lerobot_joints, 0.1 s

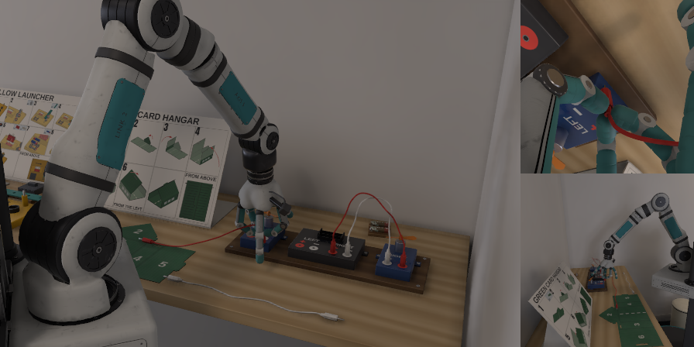R joints -32 20 114 4 37 -107, 490 284 63, 11 11 -99, -72 69 0, 6, tips 0 -12 132, 88 -29 145, 6 9 132, -7 8 133, -100 -32 140. Torso joints 544. Base. Camera 42 -788 617, 36 87 -33, 93 -37 3
{"j1.pos": -32.3, "j2.pos": 20.5, "j3.pos": 114.1, "j4.pos": 3.8, "j5.pos": 36.5, "j6.pos": -107.0, "grip.pos": 4, "thumb_x.pos": 0.0, "thumb_y.pos": -11.8, "thumb_z.pos": 132.3, "index_x.pos": 88.2, "index_y.pos": -29.0, "index_z.pos": 145.0, "middle_x.pos": 6.1, "middle_y.pos": 8.6, "middle_z.pos": 132.3, "ring_x.pos": -7.0, "ring_y.pos": 8.1, "ring_z.pos": 132.5, "little_x.pos": -100.2, "little_y.pos": -32.4, "little_z.pos": 139.9, "t1.pos": 544.0, "forward.pos": 0.0, "left.pos": 0.0, "turn_left.pos": 0.0}

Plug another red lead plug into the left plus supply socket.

{"j1.pos": -32.4, "j2.pos": 20.2, "j3.pos": 113.8, "j4.pos": 4.1, "j5.pos": 36.1, "j6.pos": -107.1, "grip.pos": 0, "thumb_x.pos": 0.0, "thumb_y.pos": -7.4, "thumb_z.pos": 128.6, "index_x.pos": 88.3, "index_y.pos": -29.1, "index_z.pos": 144.9, "middle_x.pos": 3.1, "middle_y.pos": 4.4, "middle_z.pos": 129.1, "ring_x.pos": -3.8, "ring_y.pos": 4.9, "ring_z.pos": 129.1, "little_x.pos": -100.2, "little_y.pos": -32.3, "little_z.pos": 139.9, "t1.pos": 544.0, "forward.pos": -0.1, "left.pos": -0.1, "turn_left.pos": 0.0}
